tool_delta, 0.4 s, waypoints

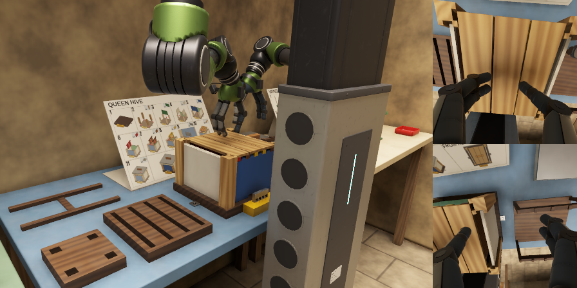R 121 241 1117, 0 100 -2, 73 1 68, 118, tips 0 -68 146, 12 67 147, -12 67 147. L 49 247 962, -1 100 -1, 73 1 68, 46, tips 0 32 145, 12 -31 146, -12 -31 146. Base. Camera 455, 1 29 96, 100 -3 0

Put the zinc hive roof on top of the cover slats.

R559571518500500501499 L534428436495506485501t500500500i500500500 B500500500
